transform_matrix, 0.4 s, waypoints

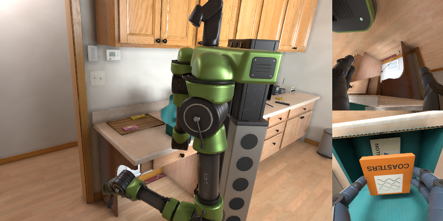R -12 -629 882, 11 -16 -98, 82 57 0, 84, tips 0 -49 145, 12 53 146, -12 52 146. L 380 -58 687, -10 -57 -82, 98 -18 0, 126, tips 0 75 145, 12 -74 147, -12 -74 147. Base. Camera 223 775 1413, -6 -95 -32, -100 4 5
right matrix: -0.563 0.820 0.107 -0.012 0.804 0.573 -0.160 -0.629 -0.193 -0.004 -0.981 0.882; gripper: 0.084; thumb: 0.000 -0.049 0.145; index: 0.012 0.053 0.146; middle: -0.012 0.052 0.146
left matrix: 0.143 0.984 -0.102 0.380 0.806 -0.176 -0.565 -0.058 -0.575 -0.001 -0.818 0.687; gripper: 0.126; thumb: 0.000 0.075 0.145; index: 0.012 -0.074 0.147; middle: -0.012 -0.074 0.147
base: 0.000 0.000 0.000

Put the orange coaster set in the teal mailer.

right matrix: -0.563 0.820 0.108 -0.011 0.804 0.573 -0.158 -0.626 -0.192 -0.002 -0.981 0.810; gripper: 0.070; thumb: 0.000 -0.029 0.144; index: 0.012 0.037 0.146; middle: -0.012 0.033 0.146
left matrix: 0.143 0.984 -0.101 0.379 0.807 -0.176 -0.564 -0.058 -0.573 -0.001 -0.819 0.687
